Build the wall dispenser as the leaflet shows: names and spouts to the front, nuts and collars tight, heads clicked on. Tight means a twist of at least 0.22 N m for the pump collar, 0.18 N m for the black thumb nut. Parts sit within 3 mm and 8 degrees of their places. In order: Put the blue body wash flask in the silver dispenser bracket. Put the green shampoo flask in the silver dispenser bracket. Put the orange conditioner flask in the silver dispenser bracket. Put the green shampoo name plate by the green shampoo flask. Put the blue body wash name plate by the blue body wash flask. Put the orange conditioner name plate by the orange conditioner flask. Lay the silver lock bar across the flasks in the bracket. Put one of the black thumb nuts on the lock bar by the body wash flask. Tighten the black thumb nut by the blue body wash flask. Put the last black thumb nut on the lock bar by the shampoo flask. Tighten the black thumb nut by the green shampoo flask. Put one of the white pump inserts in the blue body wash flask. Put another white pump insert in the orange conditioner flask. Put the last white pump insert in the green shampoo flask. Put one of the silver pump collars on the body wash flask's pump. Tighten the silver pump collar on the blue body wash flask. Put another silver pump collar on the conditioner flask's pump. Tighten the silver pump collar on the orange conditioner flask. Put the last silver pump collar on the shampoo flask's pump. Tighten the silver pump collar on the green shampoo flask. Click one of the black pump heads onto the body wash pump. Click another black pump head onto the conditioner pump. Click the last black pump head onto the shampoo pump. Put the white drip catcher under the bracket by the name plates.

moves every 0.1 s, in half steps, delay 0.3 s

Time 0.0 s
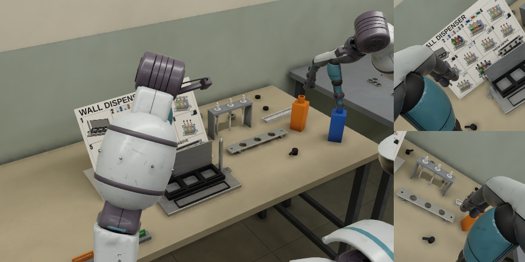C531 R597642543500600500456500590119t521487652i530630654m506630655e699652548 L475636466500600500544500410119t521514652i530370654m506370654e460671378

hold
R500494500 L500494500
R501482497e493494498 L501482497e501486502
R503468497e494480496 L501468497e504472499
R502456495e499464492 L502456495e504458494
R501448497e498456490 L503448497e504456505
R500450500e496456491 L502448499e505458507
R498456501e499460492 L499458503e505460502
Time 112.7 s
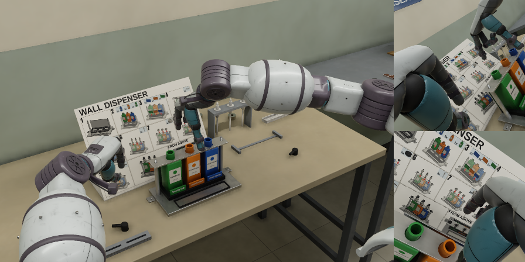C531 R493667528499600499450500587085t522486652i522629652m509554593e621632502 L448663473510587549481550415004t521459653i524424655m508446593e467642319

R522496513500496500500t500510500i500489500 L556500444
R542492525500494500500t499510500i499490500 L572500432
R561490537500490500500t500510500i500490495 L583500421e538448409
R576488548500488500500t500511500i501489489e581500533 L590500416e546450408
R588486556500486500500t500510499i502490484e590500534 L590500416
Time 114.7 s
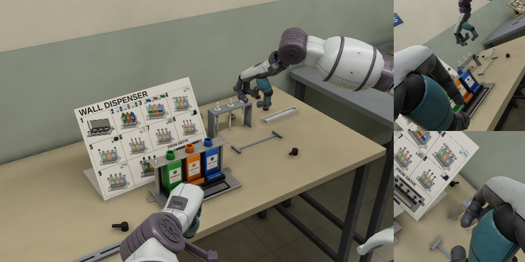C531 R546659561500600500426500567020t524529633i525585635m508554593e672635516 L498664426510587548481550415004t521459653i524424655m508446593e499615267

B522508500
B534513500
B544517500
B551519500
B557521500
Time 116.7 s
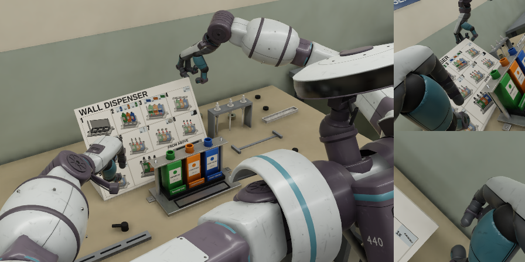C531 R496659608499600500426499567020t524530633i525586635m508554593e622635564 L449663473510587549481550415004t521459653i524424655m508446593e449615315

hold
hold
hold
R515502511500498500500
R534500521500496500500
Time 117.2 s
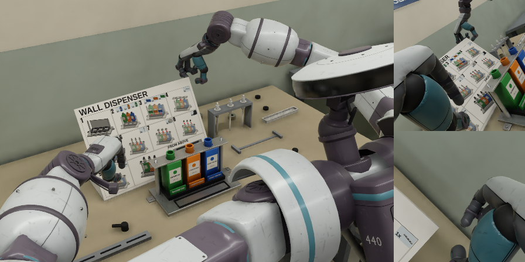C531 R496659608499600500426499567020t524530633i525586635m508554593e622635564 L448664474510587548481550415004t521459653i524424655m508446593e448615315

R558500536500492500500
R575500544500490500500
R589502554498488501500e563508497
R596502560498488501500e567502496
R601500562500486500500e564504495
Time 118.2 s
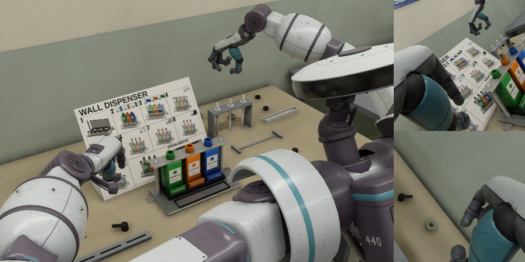C531 R536660634499600501415499552020t524530633i525586635m508554593e648639563 L448664474510587548481550415004t521459653i524424655m508446593e449616315

R575574546500486500500
R567588541500486500500e526534490
R561596537500486500500
R558596536500488500500
R558600536500488500500
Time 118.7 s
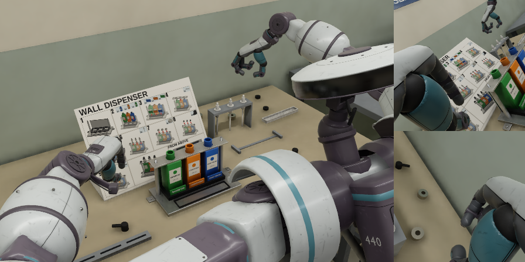C531 R556675646500600500409500541020t524530633i525586635m508554593e657647560 L448664474510587548481550415004t521459653i524424655m508446593e448615315

R556596534500488500500
R547588527500490500500e497526499
R535576519499492498500e495522498
R521556511
R508540503500498500500
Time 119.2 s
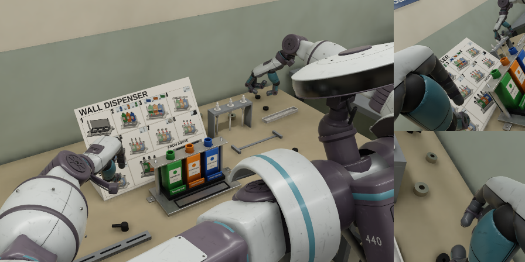C531 R571701655499600500405499531020t524530633i525586635m508554593e658657558 L448664474510587548481549415004t521459653i524424655m508446593e448615315

R501520502
hold
hold
hold
R499502498
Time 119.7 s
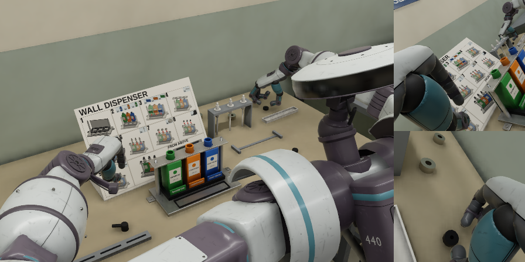C531 R574710657500600500404500529020t524530633i525586635m508554593e657661558 L448664474510587548481549415004t521459653i524424655m508446593e448615315

R499506496
R496510495
R496510495
R497510497
R499510496
R497512497
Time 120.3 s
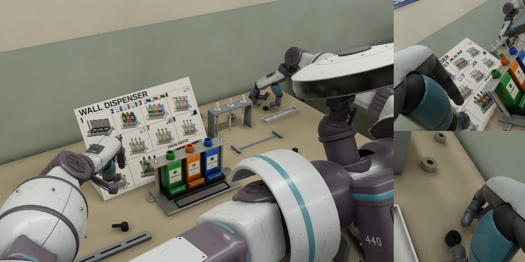C531 R573712656500600500404500529020t524530633i525586635m508554593e657662558 L448664474510587548481549415004t521459653i524424655m508446593e448615315

R499512498
R499512498
R499510498
R500500500
hold
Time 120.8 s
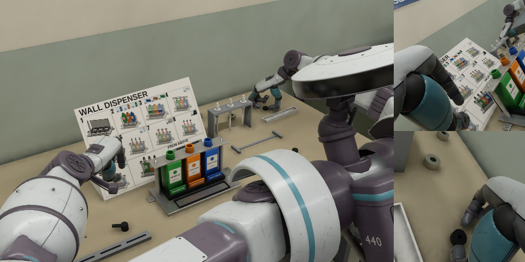C531 R573714655500600500404500529020t524530633i525586635m508554593e657663557 L448664474510587548481550415004t521459653i524424655m508446593e448615315

hold
R500500500
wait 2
R500482500
R501466502
R504460509502500499500
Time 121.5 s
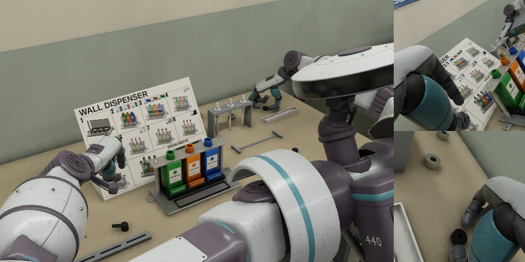C531 R573714655500600500404500529020t524530633i525586635m508554593e657663557 L448664474510587548481550415004t521459653i524424655m508446593e448615315

R508468514
R507492512
R502518506
R501522502
hold
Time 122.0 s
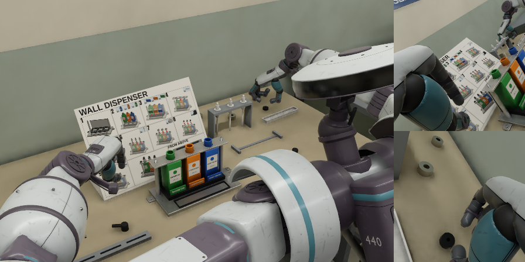C531 R574707658500600501404500529020t524530633i525586635m508554593e657660558 L448664474510587548481550415004t521459653i524424655m508446593e448615315

hold
hold
R499500498
R497504497
R496508495
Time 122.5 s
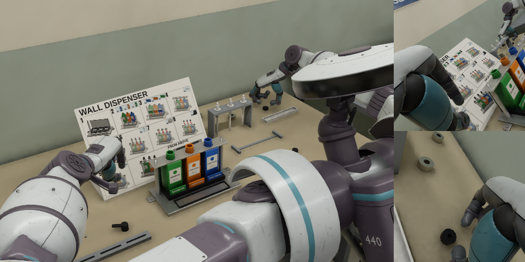C531 R574710658500600501404500529020t524530633i525586635m508554593e656662558 L448664474510587548481550415004t521459653i524424655m508446593e448615315

R496508495
R498508494
R497508493
R496510495498498501500
R497512497
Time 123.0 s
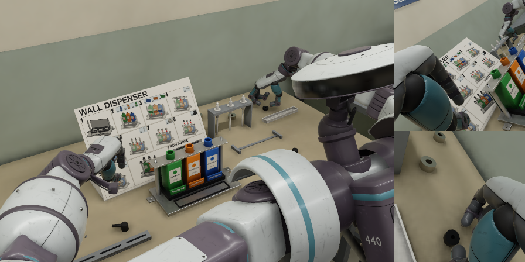C531 R573711657500600501404500529020t524530633i525586635m508554593e657663558 L448664474510587548481550415004t521459653i524424655m508446593e448615315

R497512497
R499512496
R499510498
R499510498
R500500500
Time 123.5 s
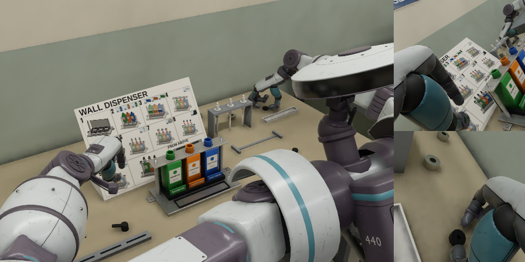C531 R572714655500600500404500528020t524530633i525586635m508554593e657664557 L448664474510587548481549415004t521459653i524424655m508446593e448615315

hold
hold
hold
hold
hold
R500482500
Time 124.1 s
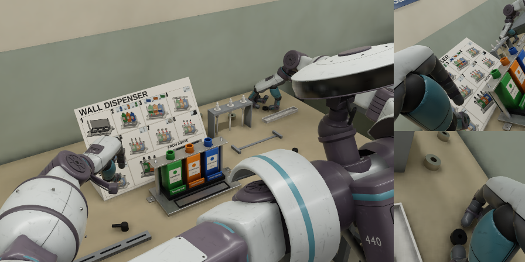C531 R572714655500600500404500528020t524530633i525586635m508554593e656664557 L448664474510587548481550415004t521459653i524424655m508446593e448615315

R500466500
R505458507502502499500
R509468514
R507494512
R502518506
R501522502
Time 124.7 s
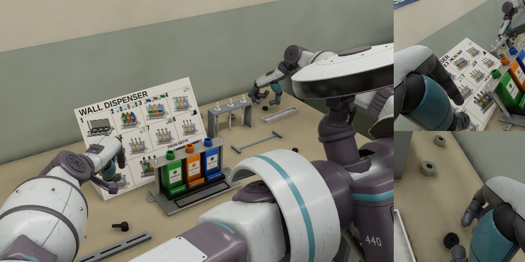C531 R573707657500600501404500529020t524530633i525586635m508554593e657661558 L448664474510587548481550415004t521459653i524424655m508446593e448615315

hold
hold
hold
hold
R497504499
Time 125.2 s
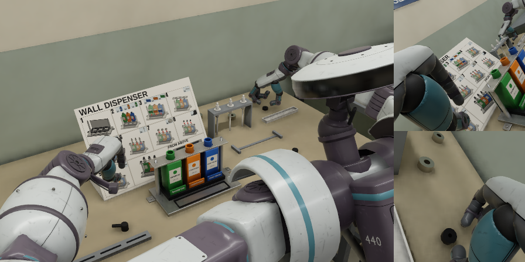C531 R574710657500600500404500529020t524530633i525586635m508554593e656662558 L448664474510587548481550415004t521459653i524424655m508446593e448615315

R496506495
R495508493
R495508493
R495510493
R496510495
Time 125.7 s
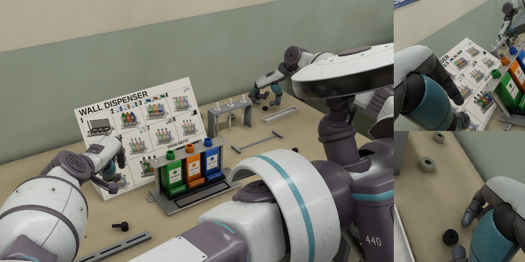C531 R573711657500600500404500529020t524530633i525586635m508554593e656663558 L448664474510587548481549415004t521459653i524424655m508446593e448615315

R497512497
R497512499
R497512499
R499510498
R499510498
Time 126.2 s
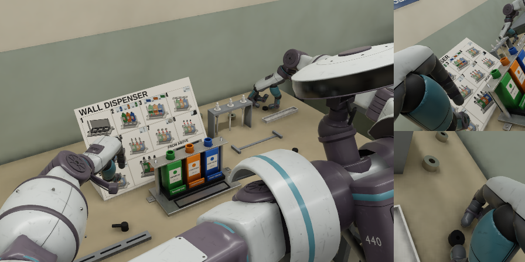C531 R572714656500600500404500529020t524530633i525586635m508554593e656665557 L448664474510587548481550415004t521459653i524424655m508446593e448615315

R500500500
hold
hold
hold
hold
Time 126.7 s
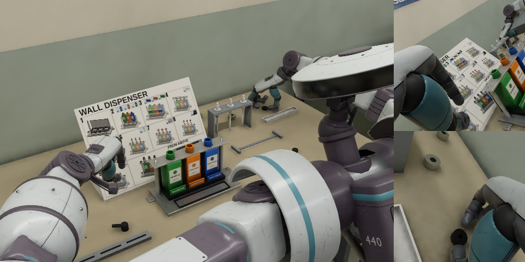C531 R572714655500600500404500529020t524530633i525586635m508554593e656665557 L448664474510587548481549415004t521459653i524424655m508446593e448615315

hold
R502482499i500500501
R503466501
R505458509
R508470514498500501500
R507496512i500500499
R502520506
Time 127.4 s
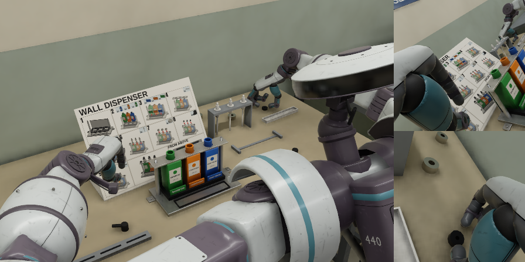C531 R572710656500600500404500529020t524530633i525586636m508554593e657663558 L448664474510587548481550415004t521459653i524424655m508446593e448615315

R501520502
hold
hold
hold
hold
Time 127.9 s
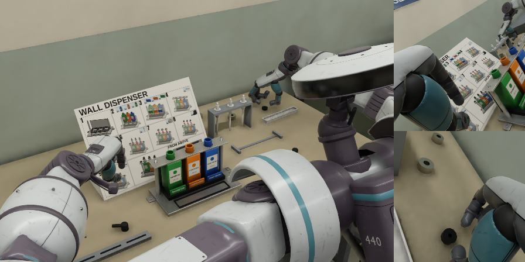C531 R573710658500600500404500529020t524530633i525586635m508554593e655663558 L448664474510587548481549415004t521459653i524424655m508446593e448615315

R497504497
R495508493
R495508493500498500500
R496508495
R494508496
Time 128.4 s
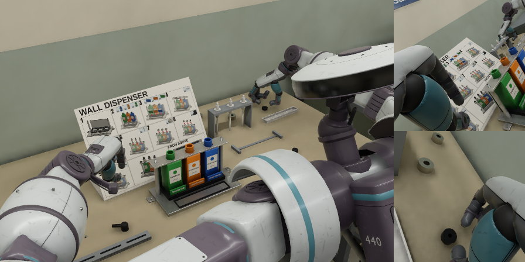C531 R573710657500600500404500529020t524530633i525586635m508554593e655664558 L448664474510587548481549415004t521459653i524424655m508446593e448615315

R494510496
R496510495
R499510496
R499510496
R497512499
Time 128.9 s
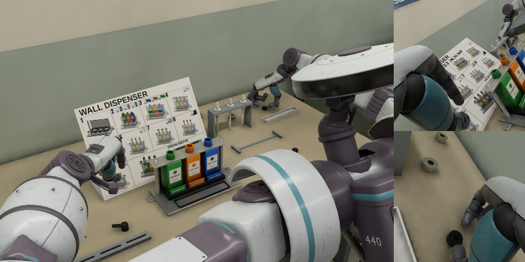C531 R571713656500600500404500528020t524530633i525586635m508554593e655665557 L448664474510587548481549415004t521459653i524424655m508446593e448615315

R497512499
R500500500
Ri500501502
hold
hold
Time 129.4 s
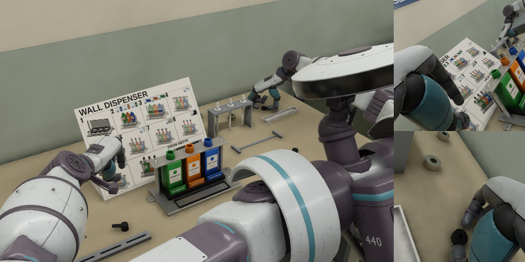C531 R571715655500600500404500528019t524530633i525585634m508554593e655666557 L448664474510587548481550415004t521459653i524424655m508446593e448615315

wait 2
Rt500502500i500498500
R499502498t500505500i500495500
R499502496
Ri501495500
Rt500502500i501495500
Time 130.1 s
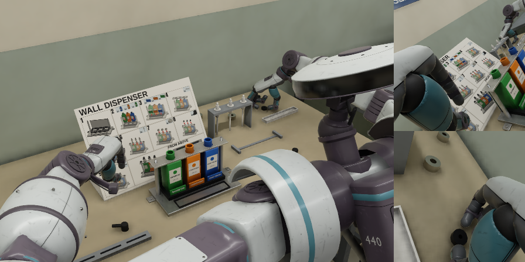C531 R571714655500600500404500528017t524532633i525584635m508554593e655666557 L448664474510587548481550415004t521459653i524424655m508446593e448615315

Ri501495500
Rt499502500i500495500
Rt500499499i500500499m500500499
Rt500502499i500499499m500499496
hold
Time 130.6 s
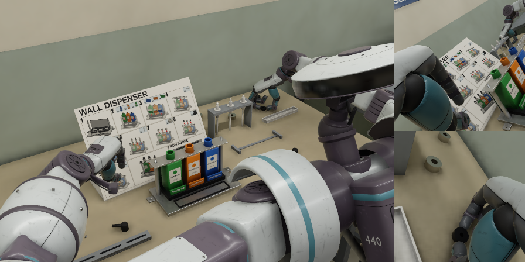C531 R571714655500600500404500528010t524535634i526577635m508554593e656666557 L448664474510587548481550415004t521459653i524424655m508446593e448615315

Rt500503499i500497499m500500496
Rm500500496
Rt501503499i501496499m500500496
Rm500500496
R500498500m500500496
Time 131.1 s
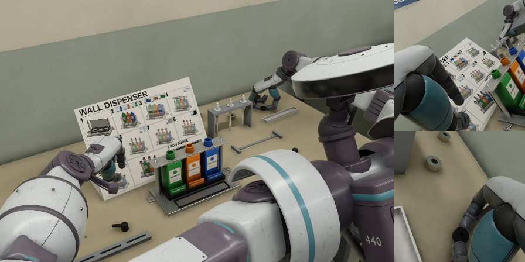C531 R571714655500600500404500528009t524536633i526577635m509554588e656666557 L448664474510587548481550415004t521459653i524424655m508446593e448615315

R500490500i500497499m500500496
R500480500
R500474500m500501498
R500478500
R500488500
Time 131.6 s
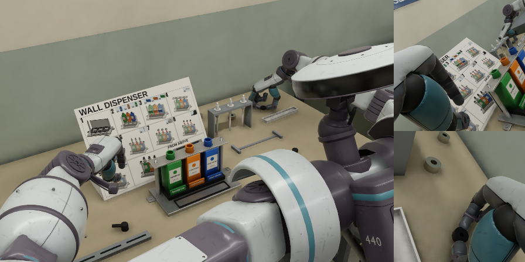C531 R571712655500600500404500528009t525536633i526577635m509554582e656665557 L448664474510587548481549415004t521459653i524424655m508446593e448615315

R501496502
hold
hold
R493486488
R487470473502500499500
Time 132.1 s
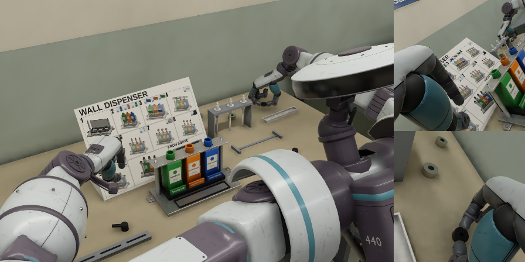C531 R571709655500600500404500528009t525536633i526577635m509555581e656664557 L448664474510587548481549415004t521459653i524424655m508446593e448615315

R482450458
R475436445
R469422435e533474496
R466416427498498501500e529468498
R465412425
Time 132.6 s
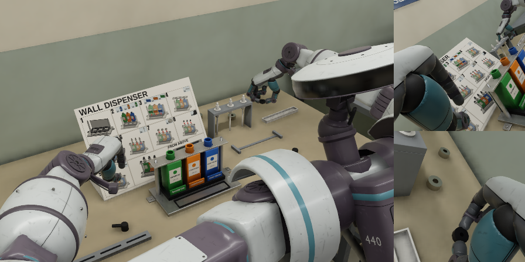C531 R567700646500600501404500528009t525536633i526577635m509555581e662662556 L448664474510587548481550415004t521459653i524424655m508446593e448616315

R465412424500498500500
R464416422
R463420420498498501500
R458432411e503474503
R453446404498498501500e500474504
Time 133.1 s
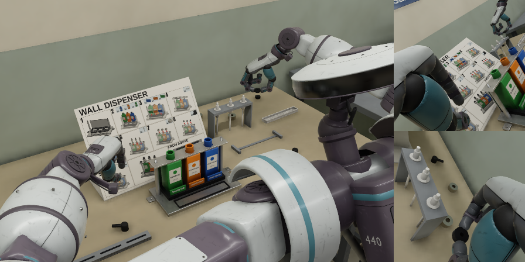C531 R557677626500600502404500527009t525536633i526577635m509555581e668654556 L448664474511587548481550415004t521459653i524424655m508446593e448616315

R451464399
R449480395498498501500
R449496393
R448502391498498501500
R448506391e485498506
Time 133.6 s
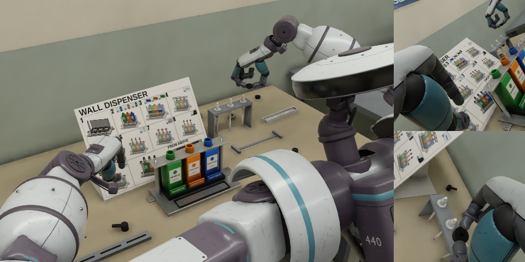C531 R544665596500600501403500525009t525536633i526577635m509555581e668650556 L448664474510587548481549415004t521459653i524424655m508446593e448616315

R448508391e479498508
R451510393500498500500
R451514393
R449516393498498501500
R449518395
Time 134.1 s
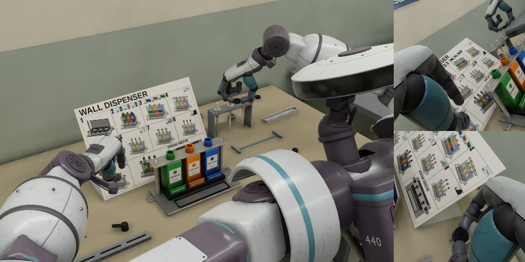C531 R531667570500600501403500524009t525536633i526577635m509555581e663651558 L448664474510587548481549415004t521459653i524424655m508446593e448616315

R457522409
R466528427500498500500e462512506
R479534457e479514502
R491532482e493514498
R498522494
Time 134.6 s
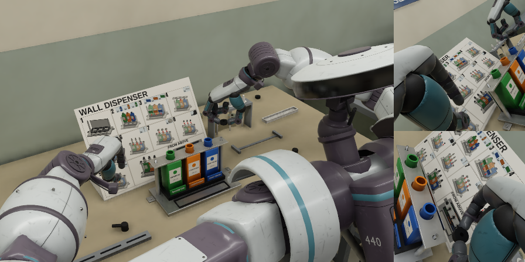C531 R519673544501600501403500523009t525536633i526577635m509555581e650654561 L448664474510587548481549415004t521459653i524424655m508446593e448615315

hold
hold
hold
hold
R501504502498500501500
R503510501496500501500
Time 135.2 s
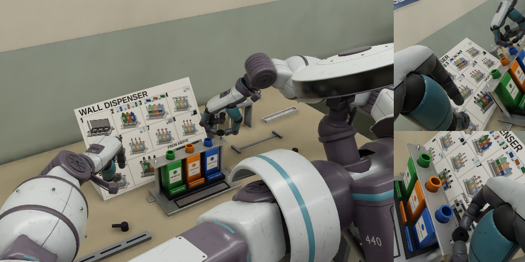C531 R518677541500600501403500522009t525536633i526577635m509555581e649656560 L448664474510587548481550415004t521459653i524424655m508446593e448615315

R502512499496500501500
R502510499
R502510499498500501500t499502500i501496499
R500512500
R501510502
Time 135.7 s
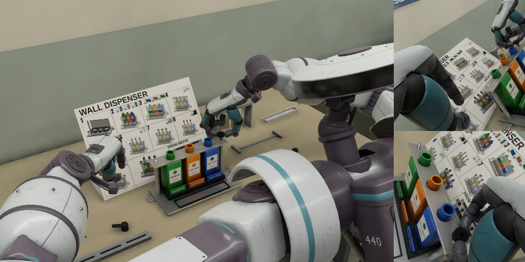C531 R518680541500600498403500522009t525536633i526577635m509555581e651658560 L448664474510587548481549415004t521459653i524424655m508446593e448615315

R500508500
R500504500
hold
hold
R502502499501538502500t501504499i500496498e491514499
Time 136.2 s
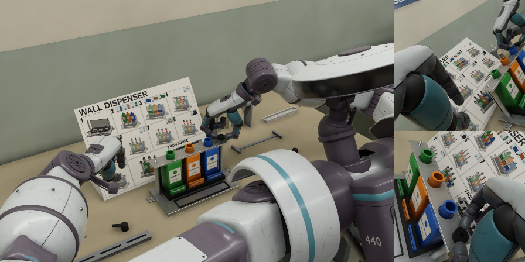C531 R518682541499600498403500522010t524536633i527577635m509555581e651660560 L448664474510587548481550415004t521459653i524424655m508446593e448615315

R506502500501576502500t501506498i501494497
R506500500500592500500m500501499
R506500498500598500500
R505500496502594499500i501493497m500501498
R505498496504576499500e417496508
R503498497503558497500
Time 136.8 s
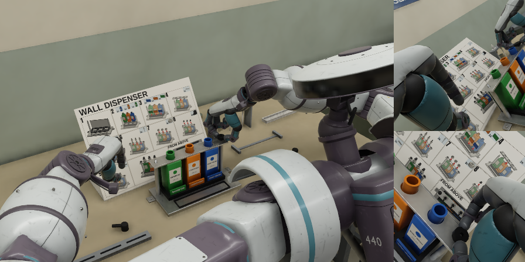C531 R519682541497600497434500575009t524537633i527577635m508556580e642662561 L448664474510587548481549415004t521459653i524424655m508446593e448615315

R502500495501550497500e440482506
R500500496501550497500e450428515
R498498494501550497500
R498498494501552497500
R499498496501554497500
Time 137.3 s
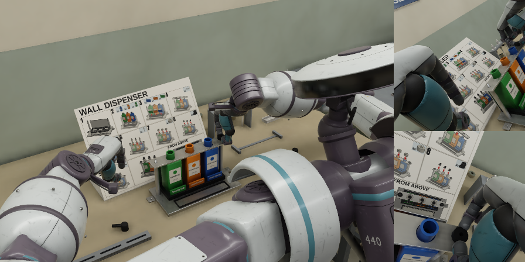C531 R520682541496600499486500599009t524537633i527576635m509556579e625656563 L448664474510587548481549415004t521459653i524424655m508446593e448615315

R499498496501554497500
R499498496499538498500
R499498498499516498500
hold
hold
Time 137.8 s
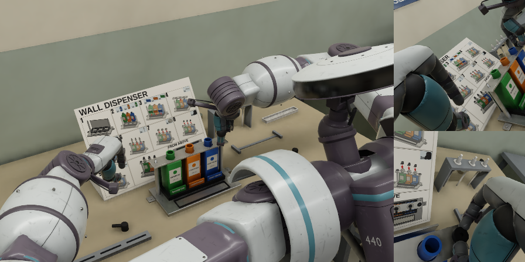C531 R521682540497600501533500595009t523537633i527576635m509556579e614626563 L448664474510587548481549415004t521459653i524424655m508446593e448616315

Rt502503499i500497499
Rt502502499i500498499m500499501
Rt501501499e497494499
R497500499500496500500t500501500i500499500m500501500e501480497
R497502499500494500500t499500500m500501499e503472497
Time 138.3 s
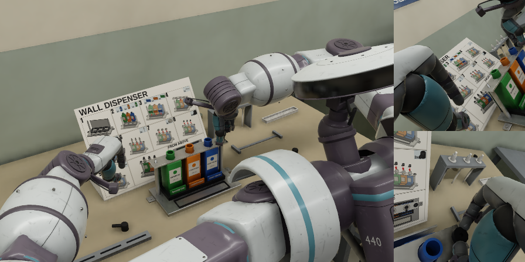C531 R521682540497600501533500594010t524536633i526577635m509556579e614625563 L448664474510587548481549415004t521459653i524424655m508446593e448616315

R499502498500494500500t499499500i500500499e506474498
R499496498500490500500t500499500i500500499e507472497
R498472501500480500500t500498500i500501500e523442493
R500454500500472500500t500496500i500503500e532424488
R502442499500470500500t501495500i500507500m500499505e539414483
